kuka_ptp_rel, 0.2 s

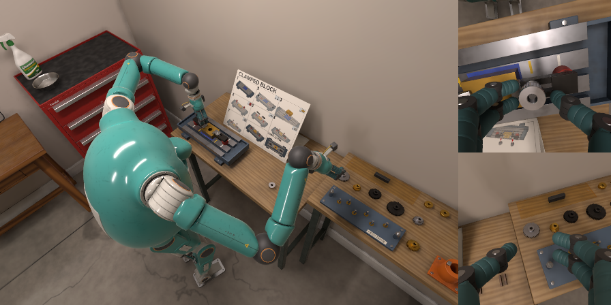R joints 38 52 4 111 41 -92 117, 564 -391 230, 69 -6 -72, -9 -100 0, 41, tips 0 -30 145, 12 29 146, -12 29 147. L joints 72 77 -64 128 87 -84 -27, 360 247 117, 0 0 -100, 7 100 0, 36, tips 0 27 145, 12 -26 147, -12 -26 147. Torso joints 475. Base. Camera 5 -710 1066, 28 56 -78, 82 -56 -11

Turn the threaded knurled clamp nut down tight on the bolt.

R: GRIP(42.0)
L: PTP_REL {A1 0.11, A2 0.10, A3 0.13, A4 0.34, A5 0.19, A6 -0.13, A7 0.27}
L: GRIP(35.9)
